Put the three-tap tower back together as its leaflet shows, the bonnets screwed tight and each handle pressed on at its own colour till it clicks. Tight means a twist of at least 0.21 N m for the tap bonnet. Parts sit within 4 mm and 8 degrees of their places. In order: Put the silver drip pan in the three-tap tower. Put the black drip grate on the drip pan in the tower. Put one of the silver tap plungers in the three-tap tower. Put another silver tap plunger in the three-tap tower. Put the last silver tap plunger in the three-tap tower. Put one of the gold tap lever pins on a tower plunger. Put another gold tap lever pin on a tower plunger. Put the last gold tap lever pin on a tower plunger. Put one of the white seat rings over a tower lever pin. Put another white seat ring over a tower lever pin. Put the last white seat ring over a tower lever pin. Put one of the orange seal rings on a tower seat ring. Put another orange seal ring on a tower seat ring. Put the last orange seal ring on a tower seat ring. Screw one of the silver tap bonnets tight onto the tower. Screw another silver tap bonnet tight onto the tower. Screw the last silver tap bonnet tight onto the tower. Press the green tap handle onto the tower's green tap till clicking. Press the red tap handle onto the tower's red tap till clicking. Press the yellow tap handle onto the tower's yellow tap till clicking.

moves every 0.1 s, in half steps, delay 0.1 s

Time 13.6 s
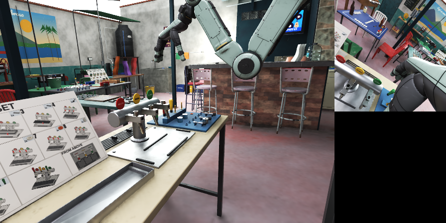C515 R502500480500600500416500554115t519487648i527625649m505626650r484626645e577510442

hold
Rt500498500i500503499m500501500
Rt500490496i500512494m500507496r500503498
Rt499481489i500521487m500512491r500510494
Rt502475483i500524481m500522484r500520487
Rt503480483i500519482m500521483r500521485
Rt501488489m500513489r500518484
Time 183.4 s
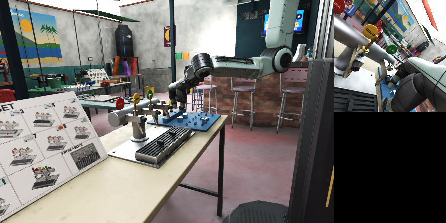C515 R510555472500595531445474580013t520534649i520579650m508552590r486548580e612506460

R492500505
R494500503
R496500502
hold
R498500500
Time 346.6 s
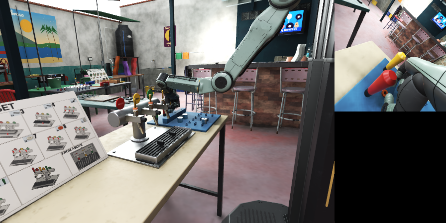C515 R504586563509600501536496593010t523536628i523577631m508552590r487549579e567529489

R502512500
R500512500
R500512500
R500510500
R500510500
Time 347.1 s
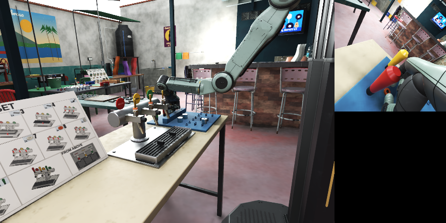C515 R505589563508600502536495593010t523536628i523577631m508552590r487549579e568530489

R500510498
R500506500
R500502500
R500500500
hold
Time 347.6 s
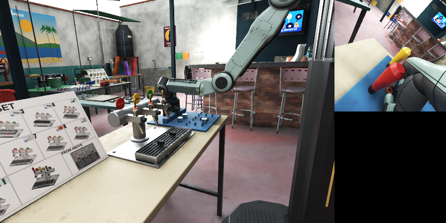C515 R505591563508600502536495593010t523536628i523577631m508552590r487549579e568530489

Ri500498499
Rt500504501i501495500
Rt500504500
Ri501495500
Rt499502500i500495500
Ri500495500
Rt500498500i500499500
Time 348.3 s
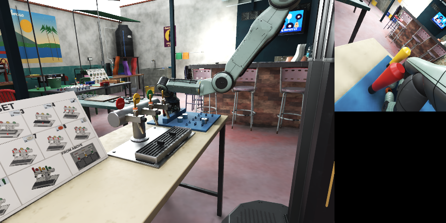C515 R505591563508600502536495593003t523540629i524571631m508552590r487549579e568530489

Rt501500498i501498498m500500499r500500499
Rt501502498i501497498m500499496r500500496
Rt500504498i500495498
Rm500500496r500500496
Rm500500496r500500497
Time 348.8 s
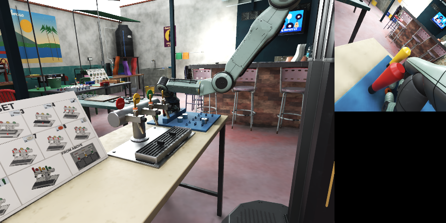C515 R505591563508600502536495593003t523538628i524569631m508551586r487549576e568530489

Ri501496498m500500496r500500497
Rm500500496r500501497
hold
R500498500m500501497r500501498
R500496500
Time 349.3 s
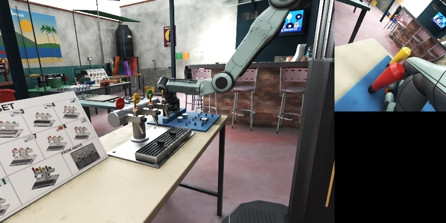C515 R505591563508600502536495593003t522538628i525569631m508552580r487550571e568530489

R500494500m500501498r500501498
R500490500
R500488500
R500492500
hold
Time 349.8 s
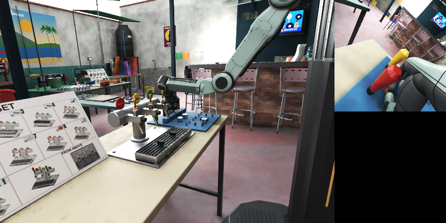C515 R505589563508600502536495593004t522538628i525569631m508553578r487551569e568530489

hold
R500486498
R499472494500496500500
R498462484500490500500
R495458472500484500500
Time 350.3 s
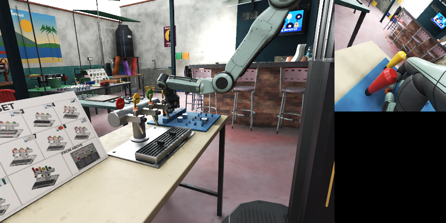C515 R505586563508600502535495593004t522538628i525569631m508553578r487551569e569530488

R494454456500476498500
R491454447500468498500
R490454441500466498500
R490456437500464500500
R490456435500462500500
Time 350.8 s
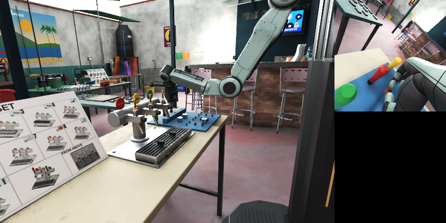C515 R503574552507600504514495599004t522538628i525569631m508553578r487551569e575536481

R492456437500462498500
R490454437498462498500
R490454437498464500500
R490456437500464500500
R490456437500462498500
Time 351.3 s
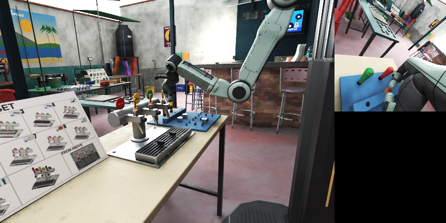C515 R500560533506600507475494597004t522538628i525569631m508553578r487551569e582540474

R490456437498462498500
R490454435498462500500
R490454437500462500500
R490454437500464498500
R490456437498464498500
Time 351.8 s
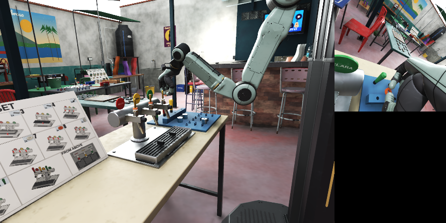C515 R497548515503599510443494582004t522538628i525569631m508553578r487551569e585541470

R488454437498462500500
R488454437498462500500
R490454437500462500500
R490456439500464500500
R490462443498466498500
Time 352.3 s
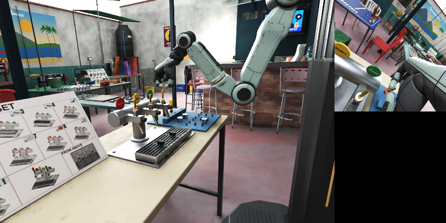C515 R494535498500599511418494556003t522538628i525569631m508553578r487551569e582540467

R491472453498472498500
R492486465498480500500
R496500480498488500500
R499508490498494500500
hold
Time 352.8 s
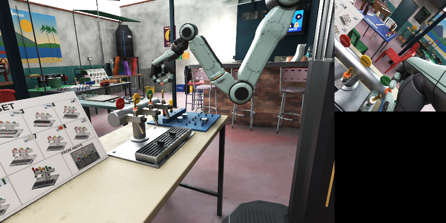C515 R493529486498599510407494536003t522538628i525569631m508553578r487551569e579539466

hold
hold
R498508500
R500514500498500498500
R500518500
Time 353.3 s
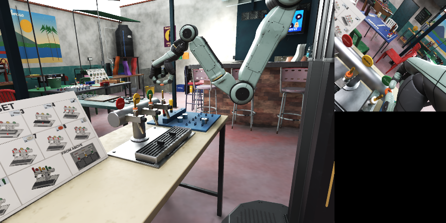C515 R492530486498599510407494536003t522538628i525569631m508553578r487551569e580539466

R500520500
R500522500
R500522500498500500500
R502524500
R500524502496500500500
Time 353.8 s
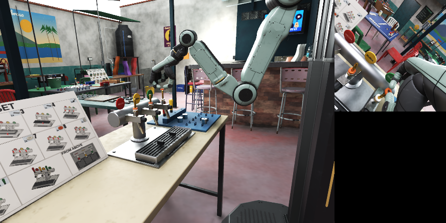C515 R492536486499600508407496536003t522538628i525569631m508553578r487551569e583541466

R500526502494500503500
R500528502492500503500
R502526502492500503500
R500524500494500503500
R500520500
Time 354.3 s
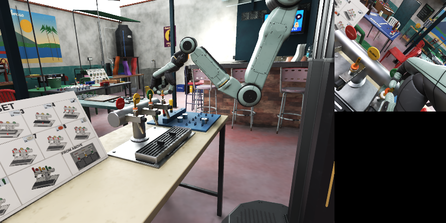C515 R492544486497600503407496536003t522538628i525569631m508553578r487551569e589542466

R500514500
hold
R500502500
Rt501504499i501495497
hold
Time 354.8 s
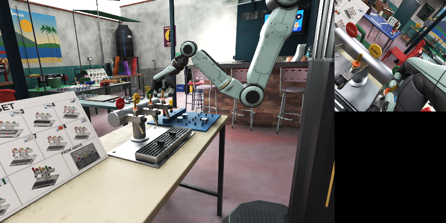C515 R492547486497600502407496536003t522538628i525569631m508553578r487551569e591543466

Rt500503499i500496498
Rt500501500i500499500
Rt500500499i500501501
Rt500499499i500501500
Ri500502500
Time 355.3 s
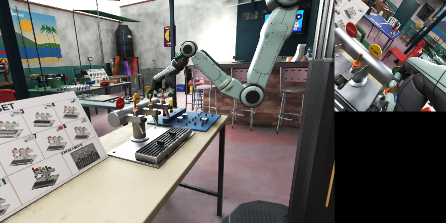C515 R492547486497600502407496536004t523538629i524569631m508553578r487551569e591543466

Rt500497501i500504500m500500502r500499502
Rt500495501i499508500m500499507r500498506
Rt500497501i499506500m500500507r500499507
Rt499500500m500500507r500499507
Rt500502500m500500505
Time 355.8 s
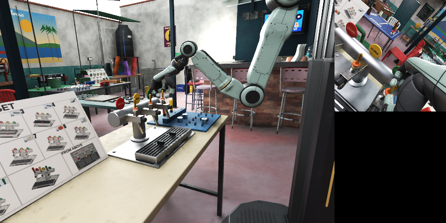C515 R492547486497600502407496536012t522534629i524576631m508552584r487549574e591543466

Rr500500503
Rm500500502
Rr500500501
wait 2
R500484500
R500468500
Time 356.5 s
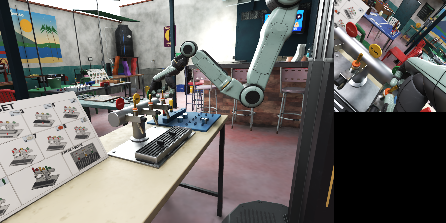C515 R492547486497600502407496536010t522536629i523577631m508552589r487549580e591543466

R500456500
R500452500
R500454500
R500462500
R500478500
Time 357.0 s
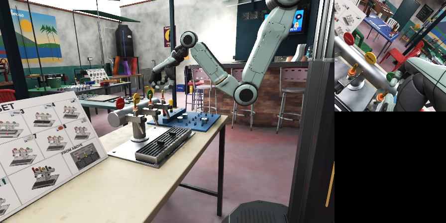C515 R493536486496600502407496536010t522536629i523577631m508552589r487549580e584541467

hold
hold
hold
R500498500
R500488500e502488500
R500476500e502474500
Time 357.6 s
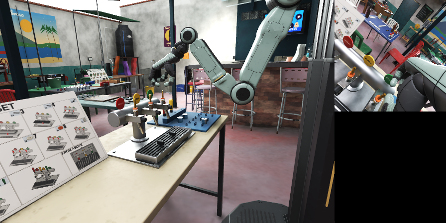C515 R493533486497600502407496536010t522536629i523577631m508552589r487549580e582540468

R500464500e502464500
R500454500e498458502
R500444500e492454503
R500452500e496456502
R500456500e498458500
